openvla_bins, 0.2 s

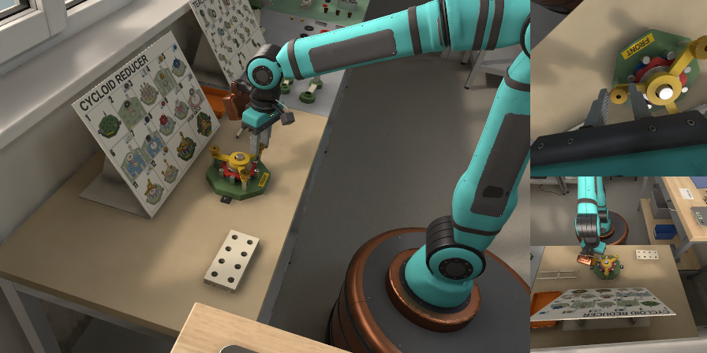R -14 -78 1112, -9 76 65, -59 48 -64, 32. Camera 1465, 10 -76 -64

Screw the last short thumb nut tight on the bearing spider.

128 128 128 135 63 74 74
